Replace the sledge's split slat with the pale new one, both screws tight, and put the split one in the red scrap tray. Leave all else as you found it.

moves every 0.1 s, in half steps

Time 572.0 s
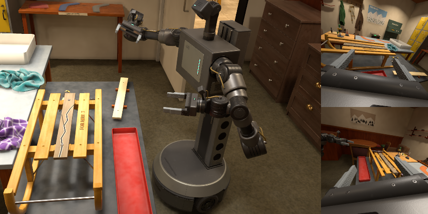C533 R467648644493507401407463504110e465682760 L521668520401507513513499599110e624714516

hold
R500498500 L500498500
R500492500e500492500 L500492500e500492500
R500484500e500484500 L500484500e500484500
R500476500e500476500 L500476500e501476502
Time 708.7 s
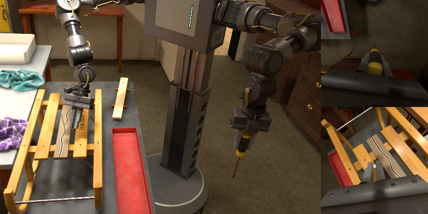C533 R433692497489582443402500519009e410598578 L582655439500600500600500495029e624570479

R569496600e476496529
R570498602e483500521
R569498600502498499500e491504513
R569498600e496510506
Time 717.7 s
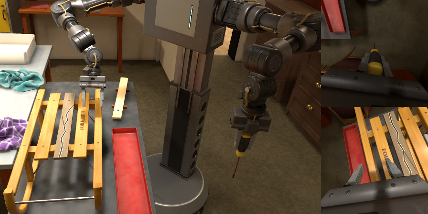C533 R441686526507582443401500487063e395614611 L582655439500600500600500495029e624570479

R403460450500494500500
R406462452500494500500
R417466456500494500500
R437474467500496500500
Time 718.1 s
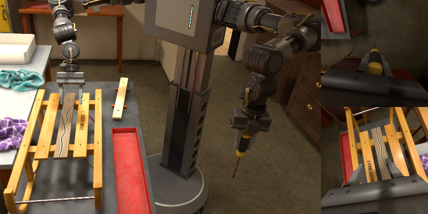C533 R423678516510582444401500483063e393606611 L582655439500600500600500495029e624570479

R459482477
R479490488
hold
hold
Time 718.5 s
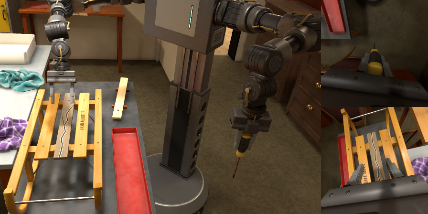C533 R417676512511582444402500482063e393604610 L582655439500600500600500495029e624570479

hold
hold
R500500500500498500500
hold
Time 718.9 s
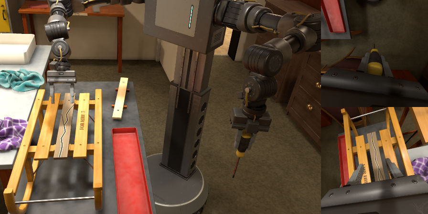C533 R417676512511582444402500481063e393604610 L582655439500600500600500495029e624570479

hold
hold
R498508505
R498518510
R497536517e499510512
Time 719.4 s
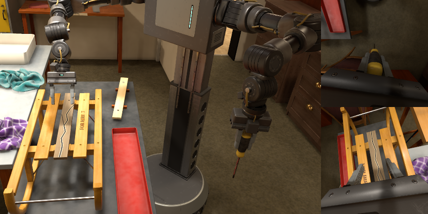C533 R417678513511582444402500481063e393605610 L582655439500600500600500495029e624570479

R495550524e499520518
R494564531498500501500
R494572536
R494572531
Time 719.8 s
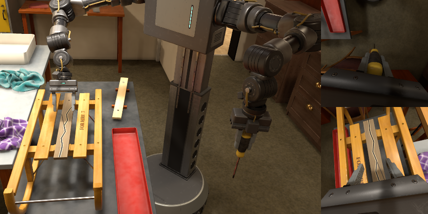C533 R415692520511582443402500481063e393611615 L582655439500600500600500495029e624570479

R495566524
R498558516
R498548510
R500538504
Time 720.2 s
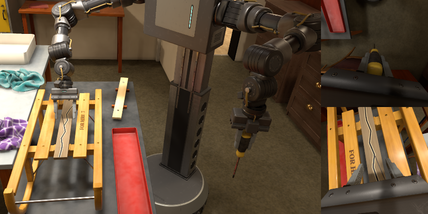C533 R415703522511582443402500481063e395618617 L582655439500600500600500495029e624570479

R501528502
R501520502
R498512501
hold
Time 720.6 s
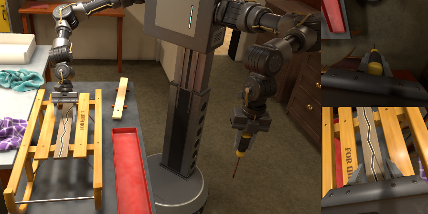C533 R415707523511582443402500481063e396621616 L582655439500600500600500495029e624570479

R501502502
R501500502500500500460
R500500500500500500460
R500500500500500500460
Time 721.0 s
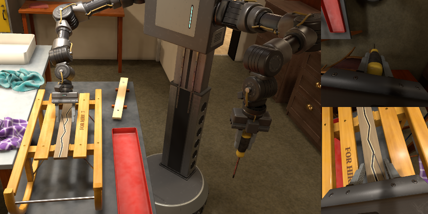C533 R415707523511582443402500481050e396621617 L582655439500600500600500495029e624570479

R500500500500500500460
R500500500500500500490
R500500500500500500490
R500500500500500500490
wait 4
R500494500
R500486500
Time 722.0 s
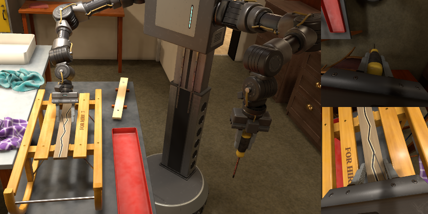C533 R415707523511582443402500481049e396621616 L582655439500600500600500495029e624570479

R502474499
R507464501
R526458499
R549460496
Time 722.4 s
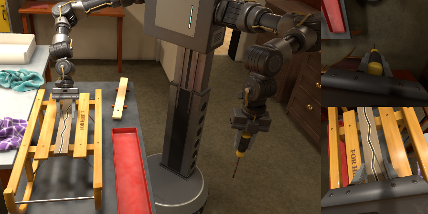C533 R417701523510582443402500481049e395618617 L582655439500600500600500495029e624570479

R581468490
R602474487
R616476485e516502449
R621478485
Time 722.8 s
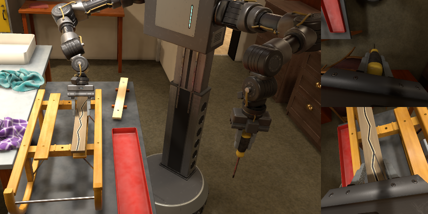C533 R436695520510582443402500482049e397618611 L582655439500600500600500495029e624570479

R621480485500498500500
R620486488
R610502486
R596524483
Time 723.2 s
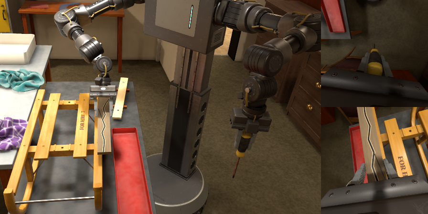C533 R460693518511582443402499481049e404621597 L582655439500600500600500495029e624570479

R580554482
R563578478
R554598478
R549604478
